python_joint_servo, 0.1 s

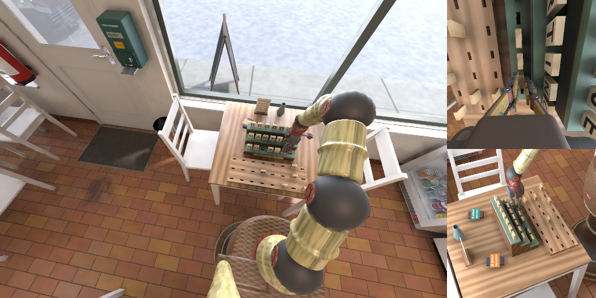R joints 9 37 30 79 0 34 -100, 644 -98 838, -1 0 -100, 100 0 -1, 11. Torso joints 282. Base. Camera 46 202 1757, 50 9 -86, 18 -98 0
arm.servo_j([0.160, 0.641, 0.530, 1.385, 0.003, 0.590, -1.738])
arm.gripper.move(0.011)
torso.move(0.282)
base.move(0.000, 0.000, 0.000)

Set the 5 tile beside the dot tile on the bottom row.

arm.servo_j([0.159, 0.642, 0.530, 1.385, 0.002, 0.590, -1.736])
arm.gripper.move(0.021)
